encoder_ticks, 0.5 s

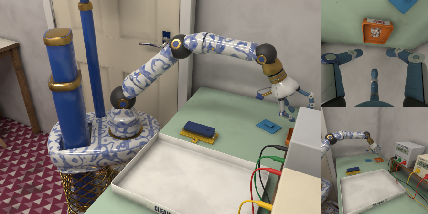R joints 2 43 -50 60 41 55 -77, 679 -322 130, 51 -29 -81, 78 56 29, 62, tips 0 -39 141, 34 19 141, -34 19 141. Torso joints 291. Base. Camera 53 -1119 698, 13 84 -52, 99 -16 -1
2075,2533,1479,2727,2516,2672,1167,62,0,-39,141,34,19,141,-34,19,141,291,0,0,2048

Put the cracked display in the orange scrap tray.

1982,2440,1421,2862,2488,2652,1140,62,0,-39,141,34,19,141,-34,20,141,291,0,0,2048
